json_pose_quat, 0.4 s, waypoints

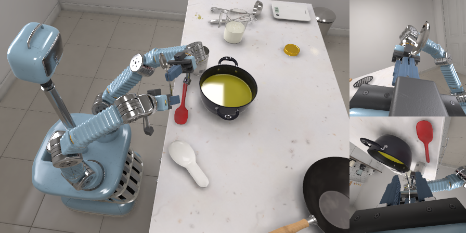R 470 -38 1097, 47 67 -57, -85 18 -49, 34. L 455 16 1162, -37 -90 23, -88 25 -41, 2. Camera 537 -614 1817, -5 57 -82, 99 12 2
{"right": {"position": [0.470, -0.038, 1.097], "rotation": [0.457, -0.637, 0.616, 0.074], "gripper": 0.034}, "left": {"position": [0.455, 0.016, 1.162], "rotation": [0.543, 0.228, -0.575, 0.568], "gripper": 0.002}}

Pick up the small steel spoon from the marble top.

{"right": {"position": [0.474, -0.033, 1.093], "rotation": [0.458, -0.637, 0.616, 0.074]}, "left": {"rotation": [0.539, 0.228, -0.577, 0.569], "gripper": 0.000}}
